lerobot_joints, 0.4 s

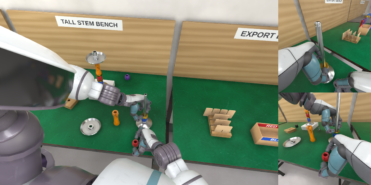R joints 22 43 -36 126 37 -46 44, 464 -30 13, -14 56 -82, 96 27 1, 28, tips 24 25 133, 25 91 135, 9 54 93. L joints 94 44 -104 117 26 -40 96, 606 -23 72, -9 -43 -90, -97 24 -2, 15, tips 23 -33 133, 26 -82 136, 9 -55 79. Torso joints 483. Base. Camera 56 -215 865, 64 26 -73, 39 -92 1
{"right_j1.pos": 22.2, "right_j2.pos": 43.2, "right_j3.pos": -36.2, "right_j4.pos": 126.4, "right_j5.pos": 37.0, "right_j6.pos": -46.1, "right_j7.pos": 44.3, "right_grip.pos": 23, "right_thumb_x.pos": 24.4, "right_thumb_y.pos": 24.6, "right_thumb_z.pos": 133.4, "right_index_x.pos": 24.8, "right_index_y.pos": 91.3, "right_index_z.pos": 134.6, "right_middle_x.pos": 8.7, "right_middle_y.pos": 54.0, "right_middle_z.pos": 92.5, "left_j1.pos": 94.2, "left_j2.pos": 44.4, "left_j3.pos": -104.2, "left_j4.pos": 117.4, "left_j5.pos": 26.2, "left_j6.pos": -40.3, "left_j7.pos": 96.1, "left_grip.pos": 13, "left_thumb_x.pos": 23.3, "left_thumb_y.pos": -32.7, "left_thumb_z.pos": 133.5, "left_index_x.pos": 25.6, "left_index_y.pos": -81.6, "left_index_z.pos": 136.2, "left_middle_x.pos": 8.9, "left_middle_y.pos": -55.4, "left_middle_z.pos": 78.7, "t1.pos": 482.9, "forward.pos": 0.0, "left.pos": 0.0, "turn_left.pos": 0.0}

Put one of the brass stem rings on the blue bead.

{"right_j1.pos": 22.1, "right_j2.pos": 43.2, "right_j3.pos": -36.2, "right_j4.pos": 126.3, "right_j5.pos": 37.1, "right_j6.pos": -46.0, "right_j7.pos": 44.2, "right_grip.pos": 24, "right_thumb_x.pos": 24.4, "right_thumb_y.pos": 24.7, "right_thumb_z.pos": 133.4, "right_index_x.pos": 24.8, "right_index_y.pos": 91.4, "right_index_z.pos": 134.6, "right_middle_x.pos": 8.8, "right_middle_y.pos": 54.1, "right_middle_z.pos": 92.2, "left_j1.pos": 93.7, "left_j2.pos": 44.2, "left_j3.pos": -104.1, "left_j4.pos": 117.1, "left_j5.pos": 25.7, "left_j6.pos": -40.4, "left_j7.pos": 96.2, "left_grip.pos": 1, "left_thumb_x.pos": 23.6, "left_thumb_y.pos": -36.9, "left_thumb_z.pos": 131.3, "left_index_x.pos": 26.7, "left_index_y.pos": -74.5, "left_index_z.pos": 133.5, "left_middle_x.pos": 8.8, "left_middle_y.pos": -55.5, "left_middle_z.pos": 78.8, "t1.pos": 483.0, "forward.pos": 0.0, "left.pos": -0.2, "turn_left.pos": 0.0}
